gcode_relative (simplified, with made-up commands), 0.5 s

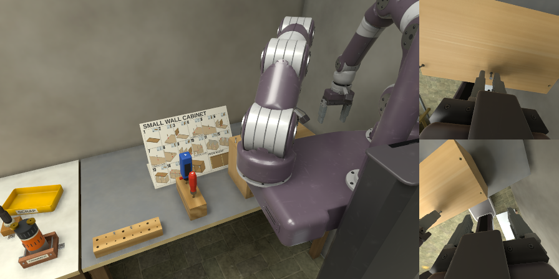R 381 -276 1121, -1 0 -100, -20 -98 0, 80. L 412 -83 1047, 0 0 -100, 10 -100 0, 20. Base. Camera -359 435 1659, 79 -22 -57, -27 -96 -2

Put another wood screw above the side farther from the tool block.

T1 G91 G1 X-0.1 Y0.1 Z0.1
T2 G91 G1 X-17.6 Y113.9 Z22.0
